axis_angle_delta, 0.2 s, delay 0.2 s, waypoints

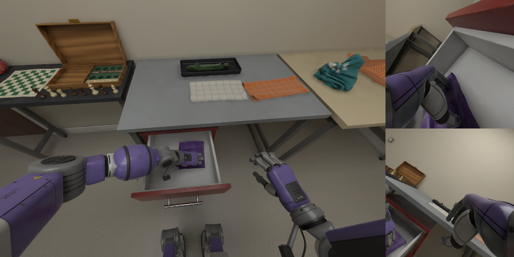R 287 -218 851, 66 14 -74, 73 15 67, 34, tips 15 22 125, 21 71 125, 4 72 125, -13 72 122. L 420 -20 587, 27 -4 -96, 1 100 -3, 70, tips 14 -5 125, 21 -90 126, 4 -90 125, -12 -90 121. Base. Head -5 55. Camera 170 -6 1260, 57 -5 -82, -9 -100 0

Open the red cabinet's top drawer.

right position: 0.0 0.0 0.0; rotation: -0.05 0.49 -0.87 0.2; gripper: 3.5; thumb: 0.0 -0.1 0.0; middle: 0.1 0.1 0.0; ring: 0.0 0.0 0.0
left position: 2.0 -0.2 0.0; rotation: -0.09 -1.00 0.00 1.5; gripper: 7.6; thumb: 0.1 0.4 0.0; index: 0.1 -0.3 0.0; middle: 0.0 -0.1 0.0; ring: 0.0 0.0 0.0
base: 0.0 0.0 0.0
